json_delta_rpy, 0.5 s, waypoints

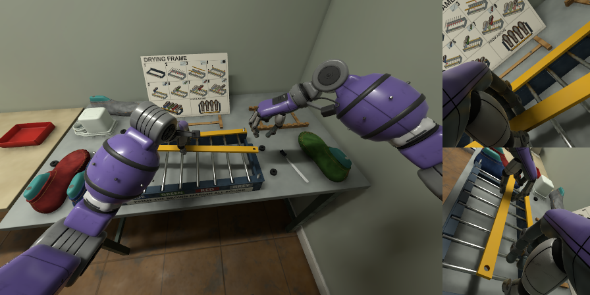R 504 -192 194, 4 7 -100, 31 95 8, 20, tips 15 29 124, 24 64 126, 6 64 125, -10 40 66. L 522 65 143, 0 0 -100, -99 12 0, 19, tips 14 -30 124, 23 -64 125, 7 -64 125, -10 -43 56. Base. Head -7 49. Camera 148 -10 552, 66 -9 -75, -13 -99 0

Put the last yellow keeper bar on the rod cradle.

{"right": {"position": {"x": -29.9, "y": -67.4, "z": -0.2}, "rotation": {"roll": -0.1, "pitch": 0.3, "yaw": 0.1}, "grip": 0.22, "thumb": {"thumb_x": -0.1, "thumb_y": 0.3, "thumb_z": 0.3}, "middle": {"middle_x": 0.0, "middle_y": 0.7, "middle_z": 0.5}, "ring": {"ring_x": -0.1, "ring_y": -0.1, "ring_z": -0.3}}, "left": {"position": {"x": -99.9, "y": -2.4, "z": -20.2}, "rotation": {"roll": -0.1, "pitch": 0.3, "yaw": 6.1}, "grip": 0.05, "thumb": {"thumb_x": 0.8, "thumb_y": -16.1, "thumb_z": -4.8}, "index": {"index_x": -0.9, "index_y": 7.4, "index_z": -2.1}, "middle": {"middle_x": -1.1, "middle_y": 7.7, "middle_z": -3.2}, "ring": {"ring_x": 0.0, "ring_y": 0.0, "ring_z": -0.1}}, "base": {"forward": 0.3, "left": -0.2, "turn_left": 0.0}}
